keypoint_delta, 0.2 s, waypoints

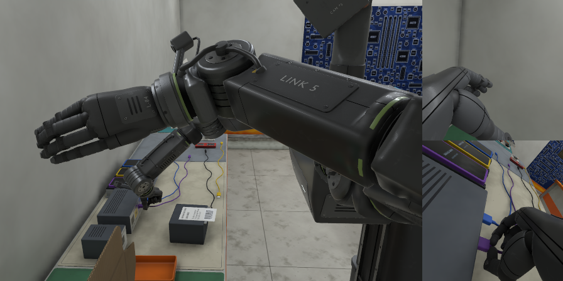R -232 648 1076, -10 99 9, 32 -5 95, 0, tips 13 34 90, 17 47 92, 5 37 59, -8 35 53, -18 34 47. L -164 139 414, -68 57 47, 67 19 72, 81, tips 13 10 103, 18 -89 104, 3 -89 105, -11 -90 102, -24 -88 86. Base. Camera 681, 0 34 94, 100 1 0

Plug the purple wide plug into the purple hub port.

R500500500499500493504499508t502490501i498507500m500500503r500500501l500500500 L499500500 B500500500
